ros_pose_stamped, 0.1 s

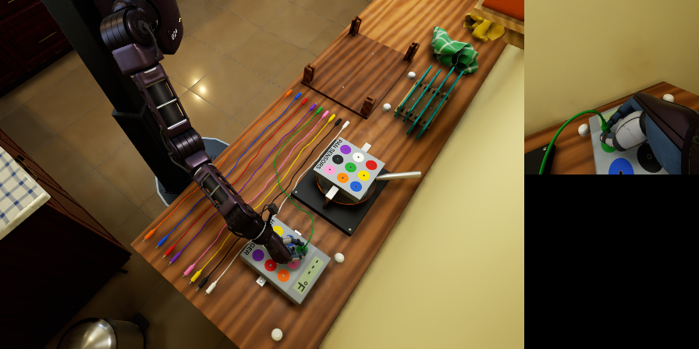R 548 -546 93, 73 30 -61, 35 -94 -5, 2, tips 13 29 104, 14 50 106, 6 37 55, -8 35 49, -18 34 44. Base. Camera 476 -764 942, -7 46 -89, 99 12 -2
pose: {position: {x: 0.5481, y: -0.5455, z: 0.0928}, orientation: {x: -0.886, y: -0.148, z: -0.428, w: 0.100}}
gripper: {position: 0.0020}
thumb: {thumb_x: 0.0134, thumb_y: 0.0290, thumb_z: 0.1045}
index: {index_x: 0.0135, index_y: 0.0504, index_z: 0.1056}
middle: {middle_x: 0.0057, middle_y: 0.0368, middle_z: 0.0548}
ring: {ring_x: -0.0080, ring_y: 0.0351, ring_z: 0.0488}
little: {little_x: -0.0177, little_y: 0.0341, little_z: 0.0441}
base: {forward: 0.0000, left: 0.0000, turn_left: 0.000}

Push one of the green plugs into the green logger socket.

pose: {position: {x: 0.5481, y: -0.5454, z: 0.0915}, orientation: {x: -0.887, y: -0.148, z: -0.427, w: 0.101}}
gripper: {position: 0.0000}
thumb: {thumb_x: 0.0139, thumb_y: 0.0375, thumb_z: 0.1015}
index: {index_x: 0.0145, index_y: 0.0419, index_z: 0.1026}
middle: {middle_x: 0.0057, middle_y: 0.0368, middle_z: 0.0549}
ring: {ring_x: -0.0081, ring_y: 0.0351, ring_z: 0.0486}
little: {little_x: -0.0174, little_y: 0.0341, little_z: 0.0442}
